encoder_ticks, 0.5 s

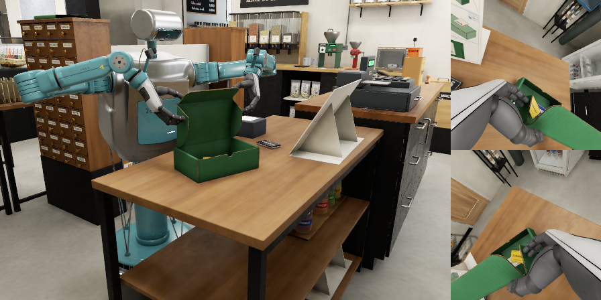R joints 104 56 -74 116 94 -63 134, 527 -105 218, 6 94 -35, 54 -32 -78, 64, tips 15 7 125, 21 86 125, 4 86 125. L joints 114 58 -87 113 103 -57 124, 532 116 217, 1 -94 -34, -55 -29 78, 63, tips 15 -8 125, 21 -86 125, 4 -86 125. Torso joints 198. Base. Camera 1512 -651 425, -77 57 -30, 59 81 0
3230,2690,1208,3373,3121,1329,3571,64,15,7,125,21,86,125,4,86,125,3345,2709,1058,3333,3220,1399,3462,63,15,-8,125,21,-86,125,4,-86,125,198,0,0,2048

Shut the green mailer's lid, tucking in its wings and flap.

3223,2638,1202,3282,3174,1290,3544,64,15,8,125,21,86,125,4,86,125,3329,2653,1057,3243,3275,1352,3439,63,15,-8,125,21,-86,125,4,-86,125,198,0,0,2048
